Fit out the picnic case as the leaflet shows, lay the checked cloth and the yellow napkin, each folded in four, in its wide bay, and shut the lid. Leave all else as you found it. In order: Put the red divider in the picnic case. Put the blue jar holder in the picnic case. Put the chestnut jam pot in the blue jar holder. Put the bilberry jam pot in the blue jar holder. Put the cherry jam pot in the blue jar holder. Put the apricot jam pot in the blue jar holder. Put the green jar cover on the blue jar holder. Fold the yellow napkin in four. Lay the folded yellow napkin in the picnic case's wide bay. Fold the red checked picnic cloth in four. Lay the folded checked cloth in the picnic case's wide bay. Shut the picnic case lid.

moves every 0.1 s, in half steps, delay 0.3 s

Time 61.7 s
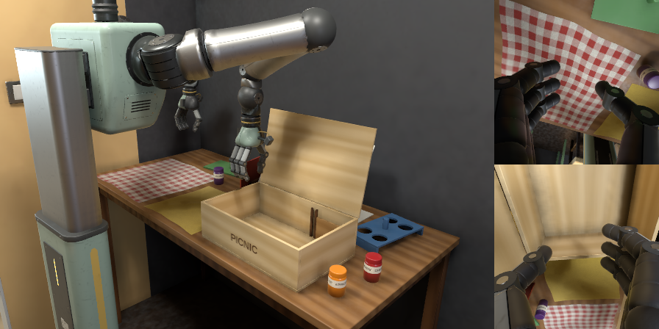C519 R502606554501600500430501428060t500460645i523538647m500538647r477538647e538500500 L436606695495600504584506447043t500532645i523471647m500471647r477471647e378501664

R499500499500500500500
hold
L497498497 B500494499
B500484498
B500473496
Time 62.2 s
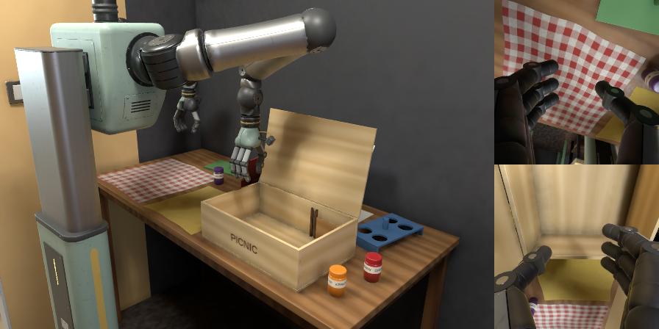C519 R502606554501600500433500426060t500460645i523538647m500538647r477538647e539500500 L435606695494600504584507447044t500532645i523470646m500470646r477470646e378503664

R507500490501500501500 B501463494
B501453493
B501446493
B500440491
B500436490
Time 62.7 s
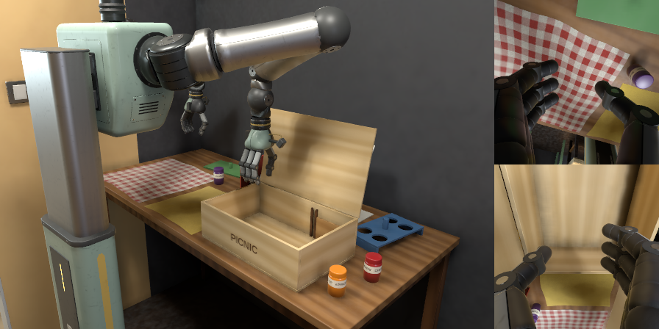C519 R514606542501600500432500427060t500460645i523538647m500538647r477538647e550500486 L450606684495600504584507445044t500532645i523470646m500470646r477470646e392502654

B500434491
B501434491
B501437490
R499500499 B500441491
B500445492
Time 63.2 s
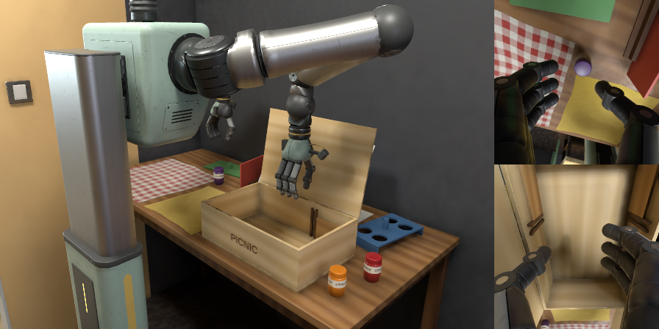C519 R541606514501600500429500429060t500460645i523538647m500538647r477538647e574500458 L481606659495600504582507443044t500532645i523470646m500470646r477470646e422502631

B500454493
B501462494
B501472496
B500483498
hold
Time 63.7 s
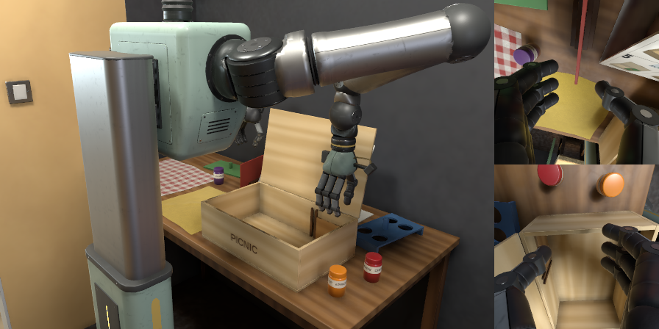C519 R561606490500600500427500431060t500460645i523538647m500538647r477538647e593500435 L506606637494600505580507440044t500532645i523470646m500470646r477470646e446502611

hold
hold
hold
hold
hold
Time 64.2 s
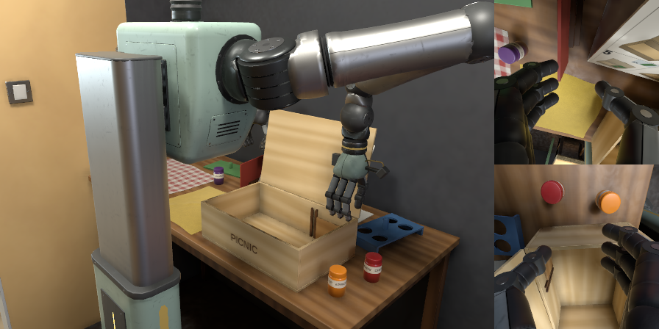C519 R563606488501600500427500432060t500460645i523538647m500538647r477538647e596500431 L508606635495600504580507440044t500532645i523470646m500470646r477470646e449503608

hold
hold
hold
L498500526496500496500t500498500i500502500m500502500r500502500
L499502554493500493500t500499500i500501500m500501500r500501500
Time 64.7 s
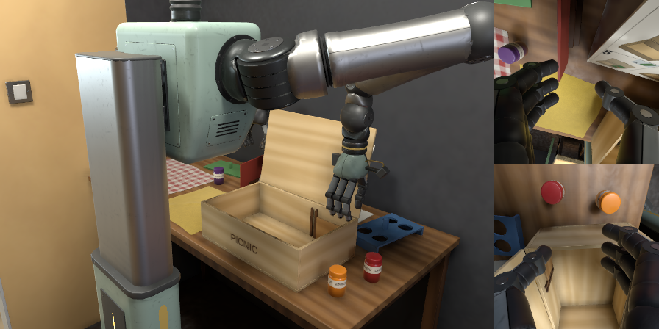C519 R564606487501600500427500432060t500460645i523538647m500538647r477538647e596500431 L509606634495600504580507440044t500532645i523470646m500470646r477470646e449502608

L502504572491500492500t500491498i500505499m500505499r500505499e523532499
L503506576490500491500t500499500i500501500m500501500r500501500e535544497
L498506567491500492500t500497500i500502500m500502500r500502500e541534494
L499502551494500492500t500486497i500507499m500507499r500507499e543528488
L500496527t500500501i500501500m500501500r500501500
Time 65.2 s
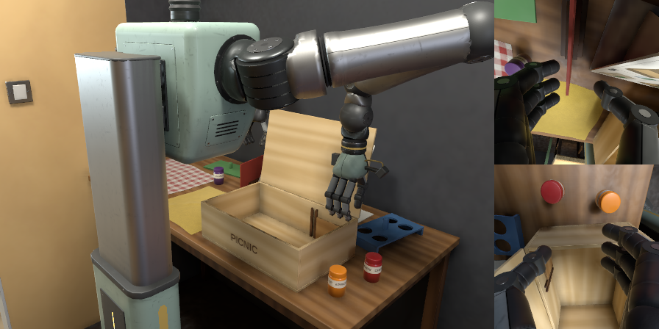C519 R564606488501600500427500432060t500460645i523538647m500538647r477538647e595500431 L510607648501600497580498440036t500527644i523473646m500473646r477473646e453508608

L499496507t500494499i500503500m500503500r500503500
Lt500506502i500497501m500497501r500497501
Lt500505501
L497498497500500500500
Li500499500m500499500r500499500
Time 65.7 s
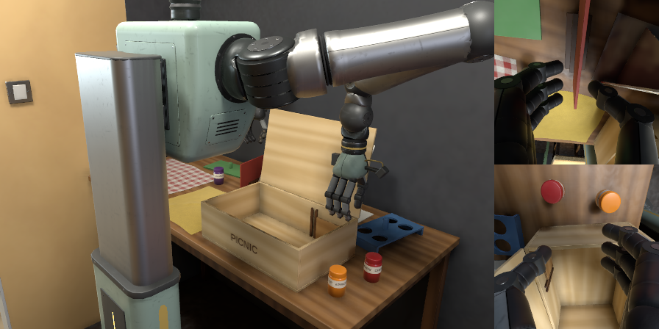C519 R564606487501600500427500432060t500460645i523538647m500538647r477538647e596500431 L510608656504600494580493440031t500524644i523475646m500475646r477475646e458512607

L505510494500502500500t500499500i500501500m500501500r500501500
L517530491t500495499i500502499m500502499r500502499
L518546489t500499500i500501500m500501500r500501500
L510552493t500499500i500501500m500501500r500501500
L501554496t500495499i500503500m500503500r500503500
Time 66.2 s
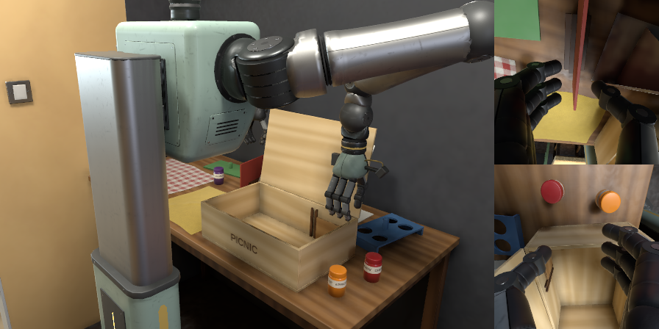C519 R564606488501600500427500432060t500460645i523538647m500538647r477538647e596500431 L512611655504600494579493439034t500526645i523475646m500475646r477475646e461514606

L497554497t500499500i500502500m500502500r500502500
L496552499t500496499
L497550497t500502500
L498538496
Lt500502501
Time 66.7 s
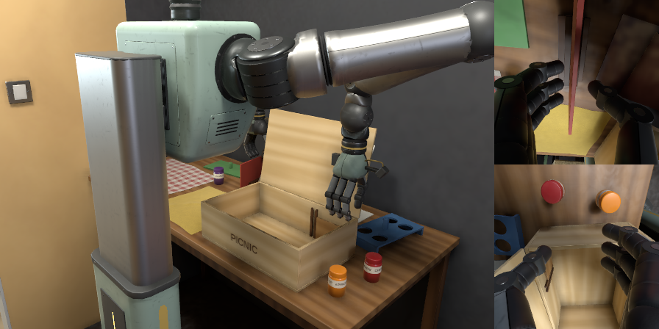C519 R564606488501600500427500432060t500460645i523538647m500538647r477538647e596500431 L513626655504600494579493439028t500523644i523477646m500477646r477477646e466524604

hold
L497496497
Lt500498500i500503500m500503500r500503500
Lt500495500i500504500m500504500r500504500
Li500504500m500504500r500504500
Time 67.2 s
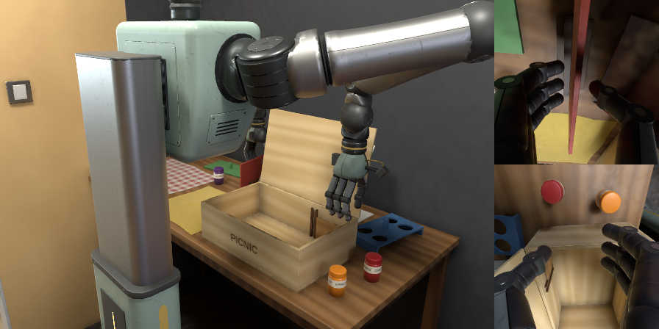C519 R564606487501600500427500432060t500460645i523538647m500538647r477538647e596500431 L514631655504600494579493439030t500525645i523477646m500477646r477477646e468528602

Lt500495500i500504500m500504500r500504500
Lt500495500i500504500m500504500r500504500
Lt500495500i500504500m500504500r500504500
Lt500495500i500504500m500504500r500504500
Lt500495500i500504500m500504500r500504500
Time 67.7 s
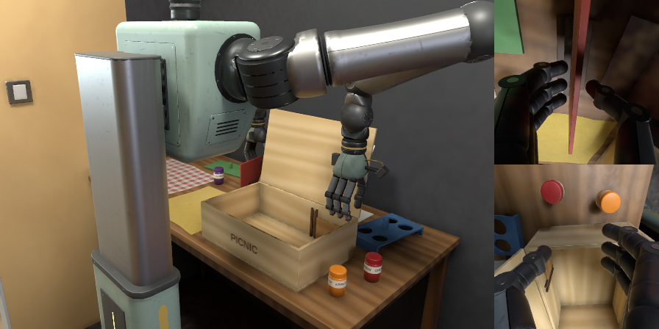C519 R564606488501600500427500432060t500460645i523538647m500538647r477538647e596500431 L514631655504600494579493439019t500519645i523482646m500482646r477482646e468528602

Lt500495500i500504500m500504500r500504500
Lt500495500i500504500m500504500r500504500
Lt500495500i500504500m500504500r500504500
Lt500495500i500504500m500504500r500504500
Lt500499500i500505500m500505500r500505500
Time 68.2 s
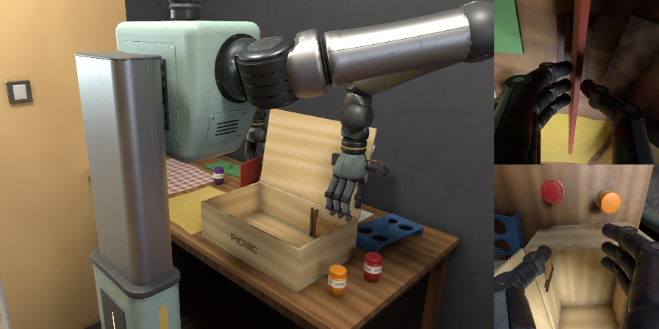C519 R564606488501600500427500432060t500460645i523538647m500538647r477538647e596500431 L514631655504600494579493439007t500513645i523488646m500487646r477487646e468528602

Lt500498499i500501500m500501500r500501500
Lt500493497i500502499m500502499r500502499
Lt500488495i500503498m500503498r500503498
Lt500487494i500505497m500505497r500505497
Li500506497m500506497r500506497
hold
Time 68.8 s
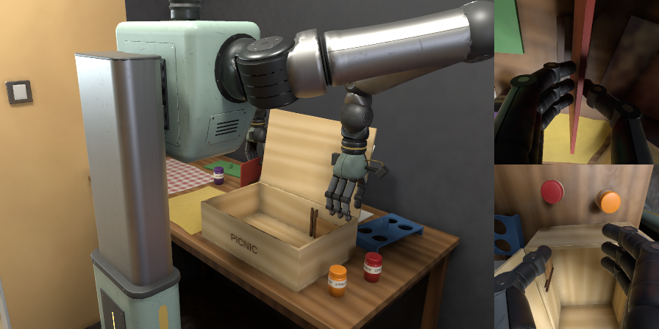C519 R564606487501600500427500432060t500460645i523538647m500538647r477538647e596500431 L514631655504600494579493439003t500511645i523490647m500490647r477490647e468528602

hold
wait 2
L495496493
L495494493
hold
hold
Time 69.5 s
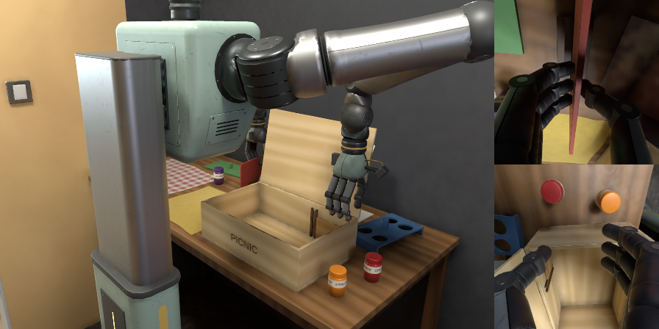C519 R564606488501600500427500432060t500460645i523538647m500538647r477538647e596500431 L513631655504600494579493439001t500509645i523490646m500490646r477490646e467528603

hold
L497498494 E500508
E500527
E500543
E500545
hold
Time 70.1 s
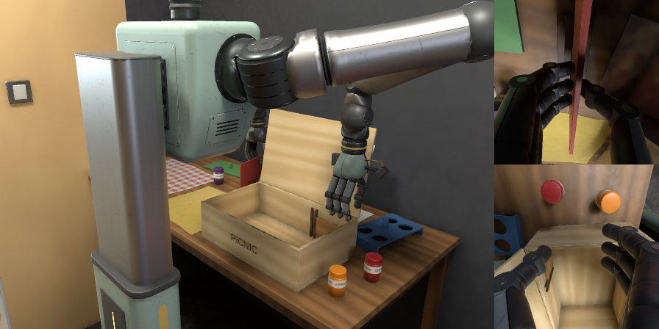C519 R564606488501600500427500432060t500460645i523538647m500538647r477538647e596500431 L513631654504600494579493439001t500509645i523490646m500490646r477490646e466528603

hold
hold
hold
hold
hold
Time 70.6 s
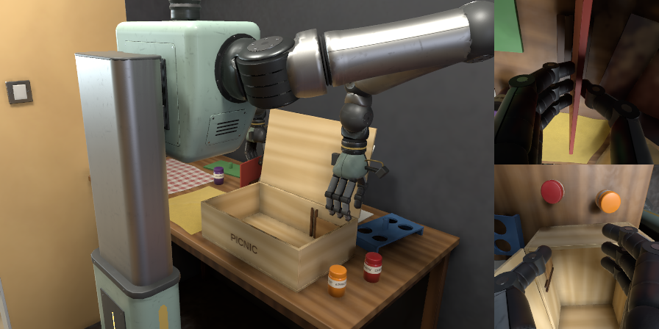C519 R564606488501600500427500432060t500460645i523538647m500538647r477538647e596500431 L513631654504600494579493439001t500509645i523490646m500490646r477490646e466528603

hold
L497472497
L497448497
L497432497
L494428492
L485422478
L473422461499502501500
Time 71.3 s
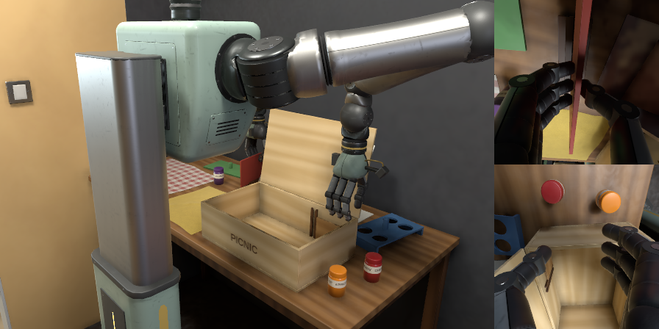C519 R564606488501600500427500432060t500460645i523538647m500538647r477538647e596500431 L513624654504600494579493439001t500509645i523490646m500490646r477490646e463521605

L455438437e410456521
L440462415497502500500
L430472405497504500500
L429474400499504501500
L429476397499504501500
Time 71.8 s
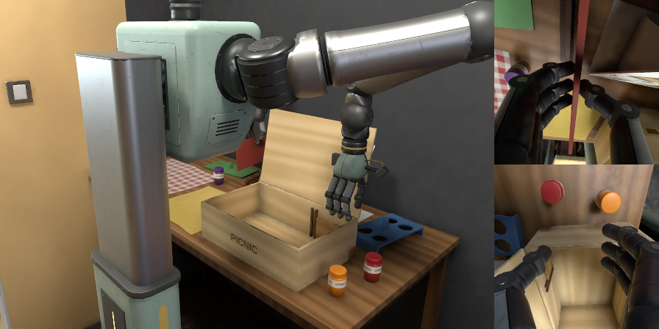C519 R564606487500600500427500432060t500460645i523538647m500538647r477538647e595500431 L506606644504600494578494438001t500509644i523490646m500490646r477490646e441507610

L428474395
L429474397496504502500
L431474395
L442476389496504502500e443500485
L456478383e464496489
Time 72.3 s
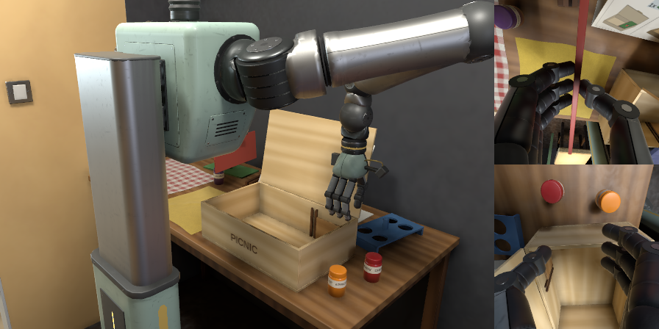C519 R564606488501600500427500432060t500460645i523538647m500538647r477538647e596500431 L487599617503600494576494436001t500509644i523490646m500490646r477490646e413506609

L484480382497504503500e503490500
L515484378e547476511
L545492384496504502500e593466515
L566496390497504500500e620462515
L576498396497504500500e638468507
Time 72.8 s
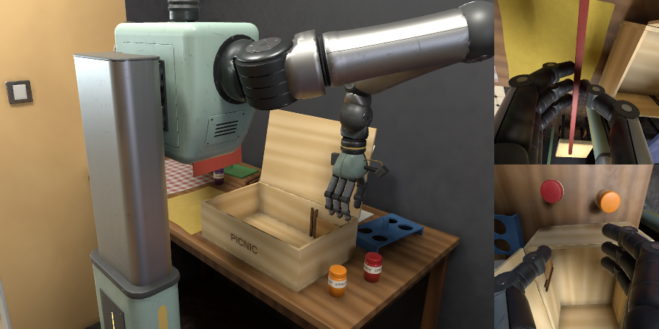C519 R563606488501600500427500432060t500460645i523538647m500538647r477538647e595500431 L476593587502600493574494433001t500509644i523490646m500490646r477490646e407504607

L582498396497504500500
L582498399497504500500
L581498400499504501500
L581498400e641492459
L581498400499502499500e631492447
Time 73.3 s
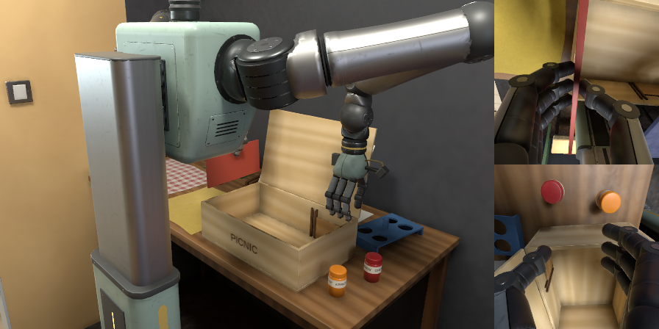C519 R564606488501600500427500432060t500460645i523538647m500538647r477538647e596500431 L495593559501600492572494430001t500509644i523490646m500490646r477490646e444496608

L578498403499504499500e616500441
L578498403499504499500e610502430
L574498408499504499500e596506431
L569500414e583506430
L551514436499502499500e561514445
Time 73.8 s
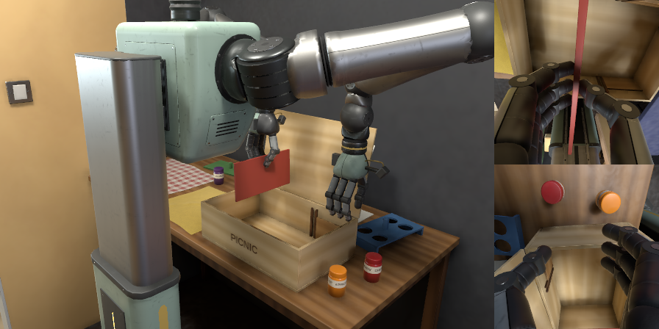C519 R564606487501600500427500432060t500460645i523538647m500538647r477538647e596500431 L519593530500600491569494428001t500509644i523490646m500490646r477490646e480495592

L532528459e541522464
L512524484
L500508497
hold
hold
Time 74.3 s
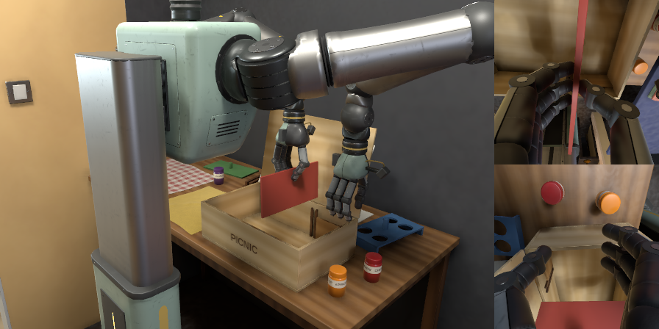C519 R564606487500600500427500432060t500460645i523538647m500538647r477538647e596500431 L532597514499600491568494427001t500509644i523490646m500490646r477490646e495498579

hold
hold
hold
L497500503
hold
